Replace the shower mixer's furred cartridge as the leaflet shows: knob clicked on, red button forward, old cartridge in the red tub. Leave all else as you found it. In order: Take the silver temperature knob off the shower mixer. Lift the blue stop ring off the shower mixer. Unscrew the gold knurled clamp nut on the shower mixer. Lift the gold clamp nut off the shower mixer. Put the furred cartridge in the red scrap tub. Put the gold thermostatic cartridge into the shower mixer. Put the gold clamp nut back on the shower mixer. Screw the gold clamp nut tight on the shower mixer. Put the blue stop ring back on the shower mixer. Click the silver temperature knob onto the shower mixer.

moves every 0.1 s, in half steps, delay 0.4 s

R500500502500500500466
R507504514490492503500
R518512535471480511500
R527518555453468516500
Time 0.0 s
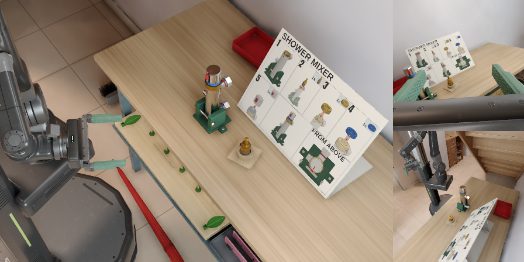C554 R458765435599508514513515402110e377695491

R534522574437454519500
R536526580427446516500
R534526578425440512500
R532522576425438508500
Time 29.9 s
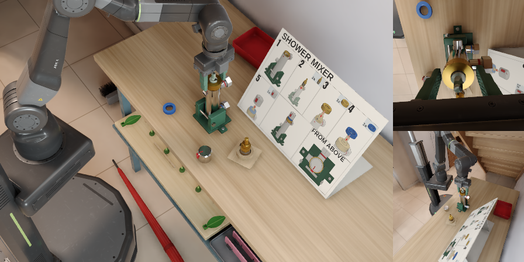C554 R513801510500600499585500553058e427708504

R496498500500566500500
R498498500500522500500
hold
hold
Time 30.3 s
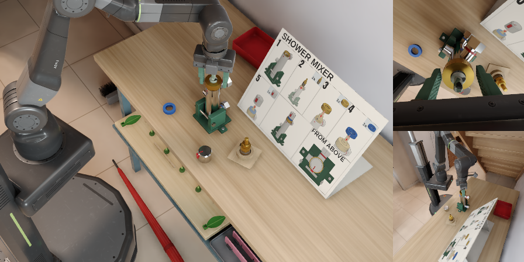C554 R513800510500600500594500466058e427708504

R496498500500500498480
hold
hold
hold
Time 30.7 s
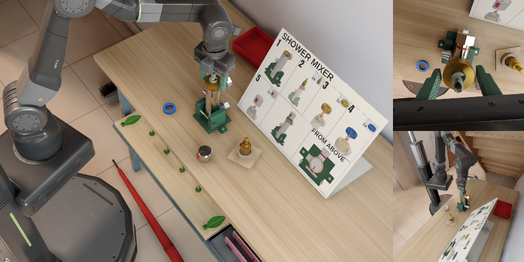C554 R513801510499600500580501440058e427708504

hold
hold
hold
hold
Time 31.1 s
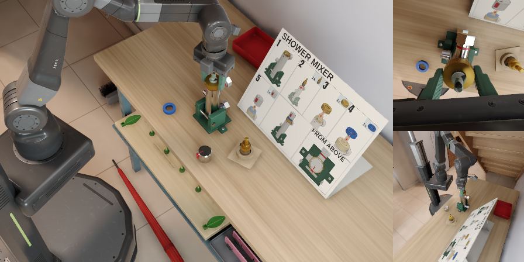C554 R513800510500600500580500440048e427708504

R498498500500450500500
R498498500498400500500
R498498500498384500500
R498498500500384500500
R498498500500384500500
R498498500500384500500
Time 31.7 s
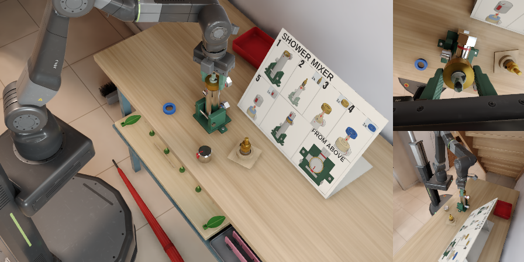C554 R513800510500600500589500454048e427708504

R498498500500384500500
R498498500500382500500
R498498500500382500500
R498498500500384500500
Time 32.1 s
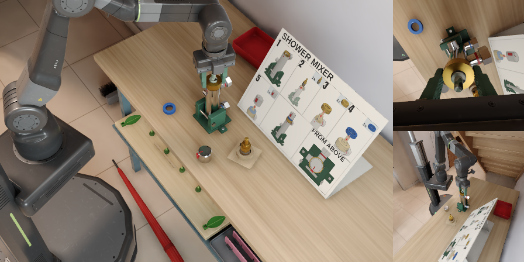C554 R513800510500600500592500540048e427708504

R498498500500384500500
R498498500500384500500
R498498500500384500500
R498498500500384500500
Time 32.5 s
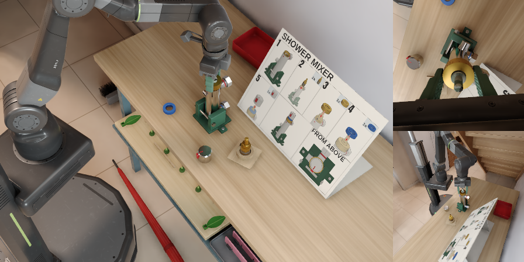C554 R513800510500600500525500597048e427708504

R498498500500384500500
R498498502500384500500
R498498502500382500500
R498498502500382500500
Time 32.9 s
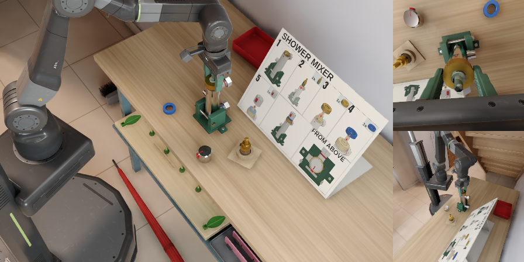C554 R513800510500600500441500580048e427708504

R498498500500384500500
R498498500500384500500
R498498500500384500500
R498498500500392500500
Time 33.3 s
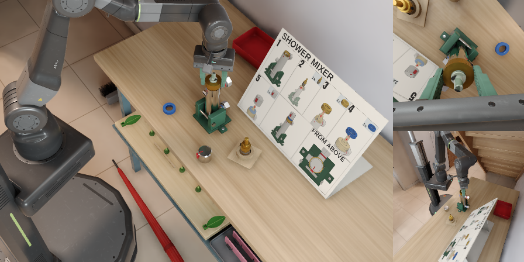C554 R513800510500600500400500503048e427708504

R498498500500434500500
R498498500500478500500
hold
hold
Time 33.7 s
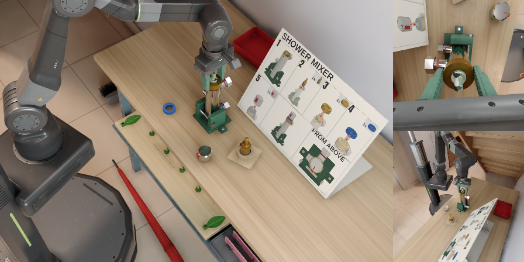C554 R513800510500600500435500424048e427708504

R498498500500500500510
R498498500500500500509
hold
hold
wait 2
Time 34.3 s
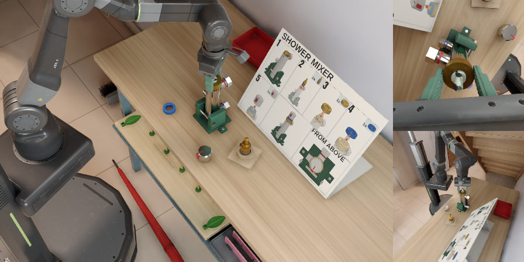C554 R513800510500600500460500408048e427708504

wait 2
R496500502500550500500
R496500500500600500500
R498498500500614500500
R498498500500616500500
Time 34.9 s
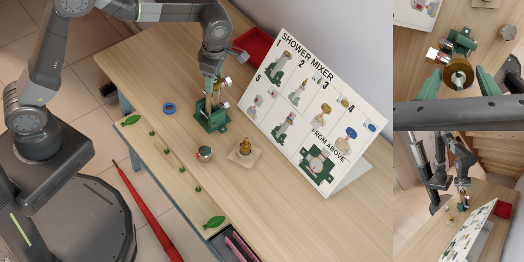C554 R513800510500600500460500408057e427708504

R498498500500616500500
R496498500500616500500
R496498500500616500500
R498498500500616500500
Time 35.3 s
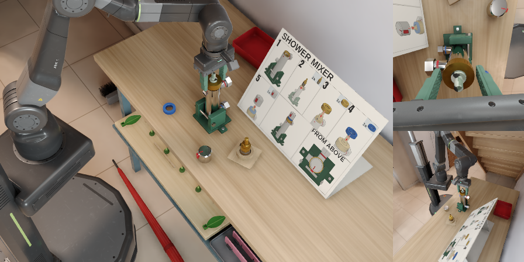C554 R513800510500600500415500447057e427708504

R498498500500616500500
R498498500500616500500
R498498500500616500500
R498498500500616500500
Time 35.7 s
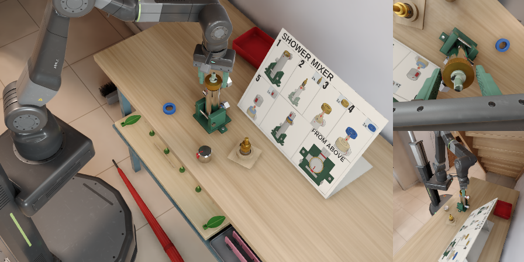C554 R513800510500600500406500533057e427708504

R496498500500616500500
R496498500500616500500
R498498500500616500500
R498498500500618500500
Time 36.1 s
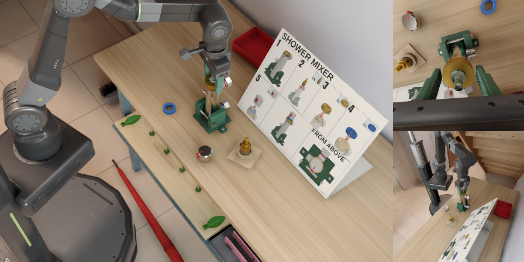C554 R513800510500600500467500594057e427708504

R498500500500618500500
R496498500500616500500
R496498500500616500500
R498498500500616498500
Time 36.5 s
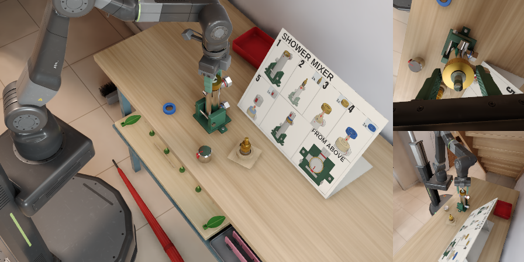C554 R513800510500600500553500585057e427708504

R498498500500616498500
R498498500500608500500
R498498500500566500500
R498500500500522500500
